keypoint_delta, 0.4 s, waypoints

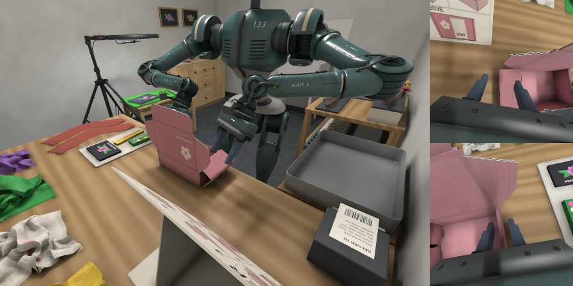R -187 358 659, -39 78 -48, -79 -1 62, 30. L 14 320 478, -44 86 -25, -61 -8 79, 56. Base. Camera 450, -1 51 86, 100 2 0

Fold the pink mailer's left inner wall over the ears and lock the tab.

R494560482503499495496499501 L506546520448446474464488502 B500500500
